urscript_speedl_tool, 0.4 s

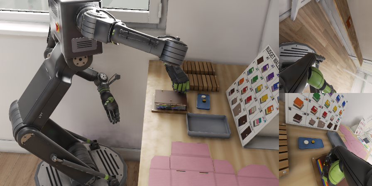R 211 792 1354, 1 100 1, 62 0 -78, 3, tips 17 33 106, 18 59 108, 6 44 70, -10 40 62, -21 40 56. L -112 1008 1490, 2 8 -100, -54 -84 -7, 96, tips 15 12 123, 21 -106 124, 4 -106 125, -13 -107 122, -28 -104 102. Base. Camera 1616, 2 51 86, 100 -3 0

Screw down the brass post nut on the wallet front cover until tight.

speedl(in_tool([0.001, -0.007, 0.000, -0.01, 0.00, 1.94]), a=5) # right
rq_move(255) # right
set_thumb([0.000, 0.000, 0.000]) # right
set_index([0.000, -0.002, -0.003]) # right
set_middle([0.000, 0.000, -0.008]) # right
set_ring([0.000, 0.001, -0.010]) # right
set_little([-0.001, 0.001, -0.005]) # right
speedl(in_tool([0.000, 0.000, 0.000, 0.00, 0.00, 0.00]), a=5) # left
rq_move(0) # left
set_thumb([0.000, 0.000, 0.000]) # left
set_index([0.000, 0.000, 0.000]) # left
set_middle([0.000, 0.000, 0.000]) # left
set_ring([0.000, 0.000, 0.000]) # left
set_little([0.000, 0.000, 0.000]) # left
set_base([0.000, 0.000, 0.000])
